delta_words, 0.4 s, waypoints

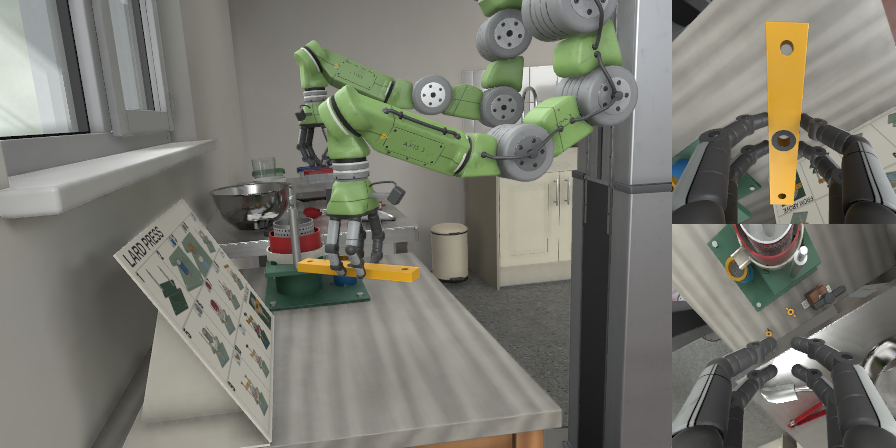R -48 114 1340, 0 100 1, -89 0 45, 15, tips 18 -15 146, 18 16 146, -18 16 147, -18 -16 147. L 18 253 842, 0 100 -1, -51 -1 -86, 27, tips 18 21 146, 18 -22 146, -18 -22 146, -18 21 146. Base. Camera 399, -2 21 98, 100 7 0

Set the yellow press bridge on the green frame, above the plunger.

R right 1 away 1 tipaway 0 open 1t500500500i500500500m500500500r500500500 L left 26 up 91 away 138 tipaway 1 cw 27 close 15t500467483i500544473m500545472r500456473 B500500500
